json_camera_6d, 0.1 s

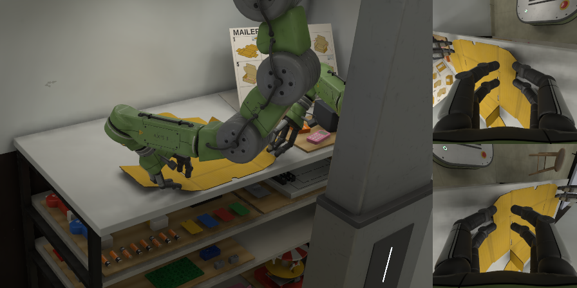R 160 10 1740, -57 82 -4, -54 -41 -74, 23, tips 19 -21 147, 18 18 147, -18 18 147, -18 -24 148. L -99 85 1547, 45 52 72, -64 76 -15, 21, tips 18 20 147, 18 -17 146, -18 -17 146, -18 24 148. Base. Camera 826, 8 -89 -45
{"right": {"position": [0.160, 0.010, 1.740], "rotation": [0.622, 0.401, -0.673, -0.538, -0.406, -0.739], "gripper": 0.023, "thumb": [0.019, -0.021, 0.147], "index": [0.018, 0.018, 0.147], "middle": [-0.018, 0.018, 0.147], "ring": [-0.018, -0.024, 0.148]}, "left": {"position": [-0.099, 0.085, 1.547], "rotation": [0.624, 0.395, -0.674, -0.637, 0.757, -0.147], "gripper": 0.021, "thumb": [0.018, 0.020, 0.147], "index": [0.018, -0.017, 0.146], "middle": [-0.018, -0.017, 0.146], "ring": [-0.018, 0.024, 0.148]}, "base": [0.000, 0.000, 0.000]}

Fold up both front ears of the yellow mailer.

{"right": {"position": [0.154, 0.005, 1.730], "rotation": [0.625, 0.396, -0.673, -0.529, -0.419, -0.738], "gripper": 0.018, "thumb": [0.019, -0.016, 0.145], "index": [0.018, 0.018, 0.147], "middle": [-0.018, 0.018, 0.147], "ring": [-0.018, -0.009, 0.145]}, "left": {"position": [-0.090, 0.077, 1.549], "rotation": [0.622, 0.392, -0.678, -0.630, 0.765, -0.135], "gripper": 0.016, "thumb": [0.018, 0.015, 0.145], "index": [0.018, -0.016, 0.146], "middle": [-0.018, -0.016, 0.146], "ring": [-0.018, 0.009, 0.144]}, "base": [0.000, 0.000, 0.000]}
